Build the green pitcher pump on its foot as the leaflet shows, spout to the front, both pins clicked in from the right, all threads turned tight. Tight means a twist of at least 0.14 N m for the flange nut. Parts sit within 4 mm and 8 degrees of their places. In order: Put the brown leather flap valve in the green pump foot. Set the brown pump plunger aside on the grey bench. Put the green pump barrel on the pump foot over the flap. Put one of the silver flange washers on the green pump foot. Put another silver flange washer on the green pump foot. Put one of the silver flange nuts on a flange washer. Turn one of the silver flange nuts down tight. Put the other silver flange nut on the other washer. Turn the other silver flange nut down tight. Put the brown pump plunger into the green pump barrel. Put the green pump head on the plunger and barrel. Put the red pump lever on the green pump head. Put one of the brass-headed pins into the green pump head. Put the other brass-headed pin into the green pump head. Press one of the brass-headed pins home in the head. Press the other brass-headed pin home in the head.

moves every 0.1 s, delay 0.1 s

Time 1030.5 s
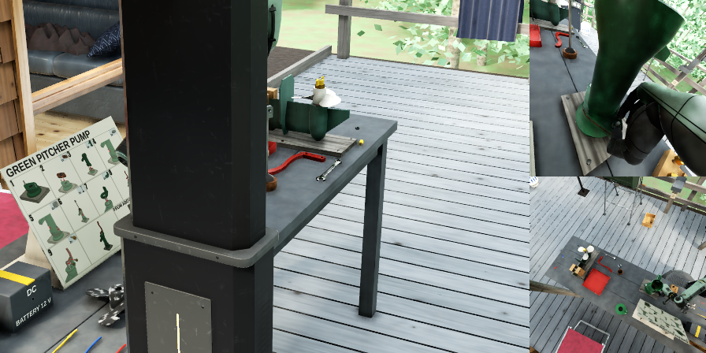C522 R457724725495597524598500519010t522536628i524577631m508553589r487549580e482647636

R500500500500508500500
hold
hold
R500500500
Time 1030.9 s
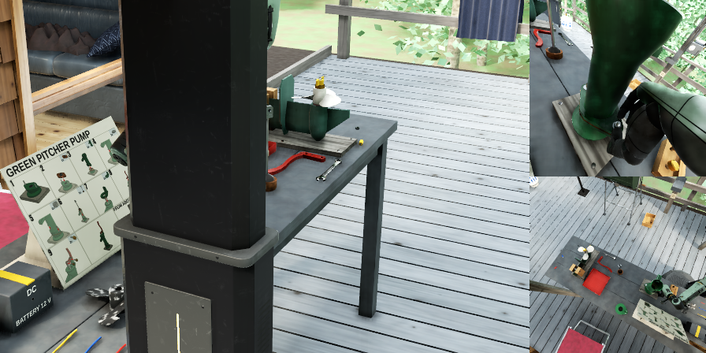C522 R457724725498597524600500507010t522536628i524577631m508553589r487549580e479646640

hold
Rt501501500i500498500
Rt500504500i500495500
hold
Rt500504500i500495500
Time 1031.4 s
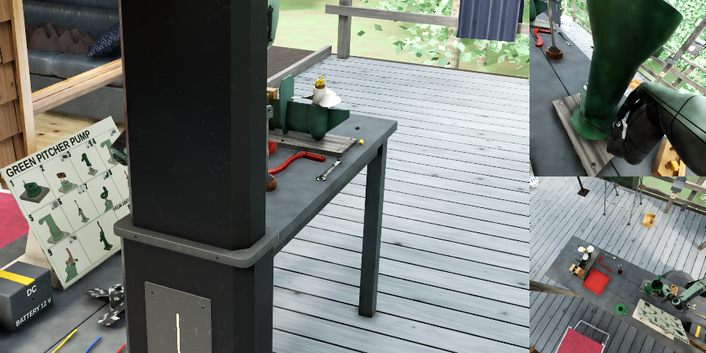C522 R457724725498597524600500507008t522537628i524575631m508553589r487549580e479646640

Ri500495500
Ri500495500
Rt500502500i500495500
Rt500503501i500500499
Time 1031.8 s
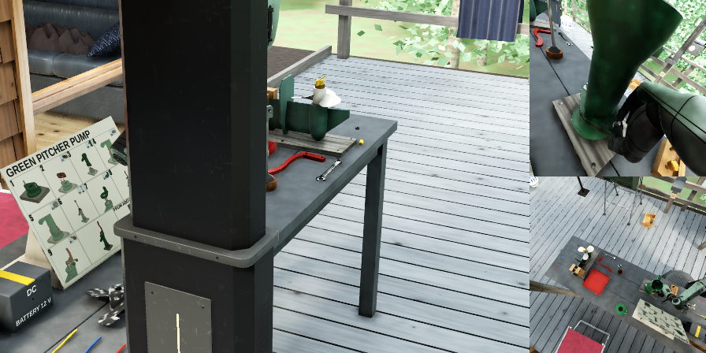C522 R457724725498597524600500507001t522541628i524569631m508553589r487549580e479646640

Rt501502499i501497498
Rt501503498i501496497m500500498r500500498
Ri501495499m500500497
Rt500504498r500500497
Rm500499498
Rt500505498i500495498m500500498r500500498
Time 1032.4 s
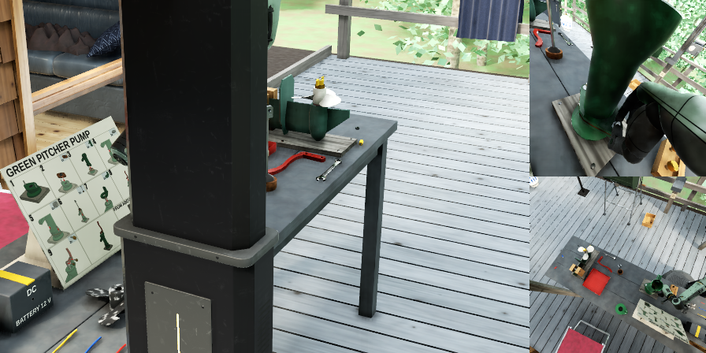C522 R458724725498597524600500507001t522541629i525568631m508553587r487549578e479646640

Rt501506497i501494497m500500498r500500498
hold
R500504500t501507497i501493497m500500498r500500498
R500506500500501500500
R499509500500508500500t501509496i501492496m500500498r500501499
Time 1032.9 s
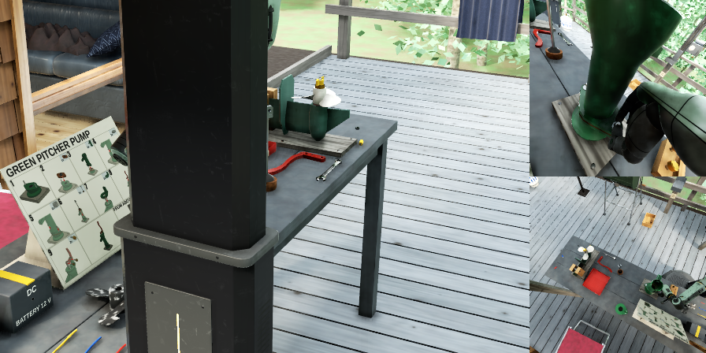C522 R458724725498597525600500507001t522540628i525568630m508553584r487549574e479646640

R499511500499514500500
R499511500499517500500
R499511500499518500500t501510497i502490496m500500499r500500499
R499512499499518500500
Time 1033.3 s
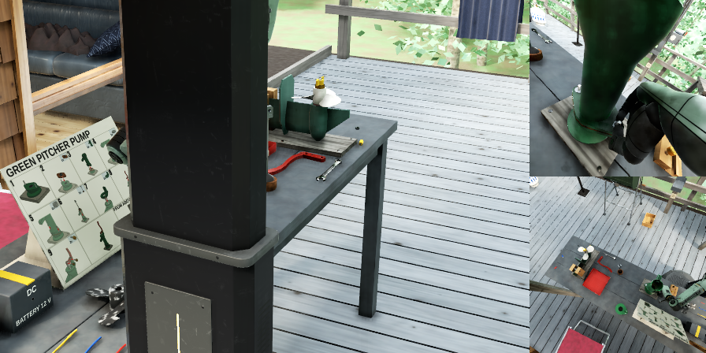C522 R457725725503597525599501485001t521541627i525569629m508553582r487550574e474643646

R499512499499517500500t503510497i502488495m500500499r500500498
R499513499498517500500
R499513499498518500500t504511497i502487495m500500499
R498513498499519500500
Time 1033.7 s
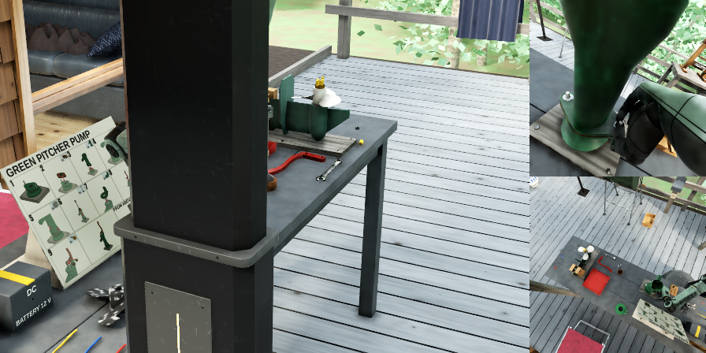C522 R458725725510597523592500460001t519541626i525569629m508553581r487550572e468637656

R498513498499517500500t505513497i502486495m500500498r500501499
R499513498499511501500
R500513498499504501500t505514497i500485494
hold
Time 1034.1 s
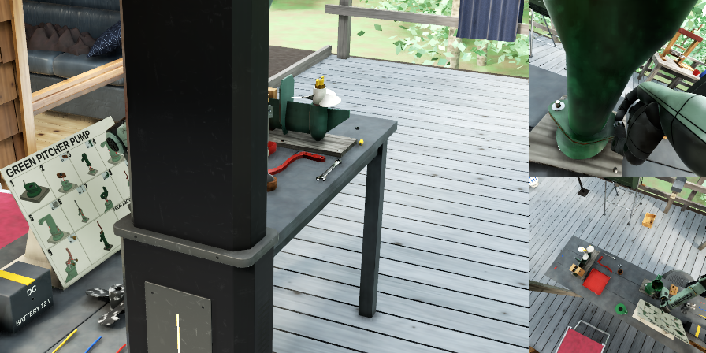C522 R457725725514597521582500443001t518541625i526569629m508553579r487551571e464630666

Rt507515496i503484493m500501499r500500499
R499502501500500500500t505512497i502487495
R498503499t502504499i501495498m500499500
R498505497500501499500t500499499i500500499m500499501r500500501
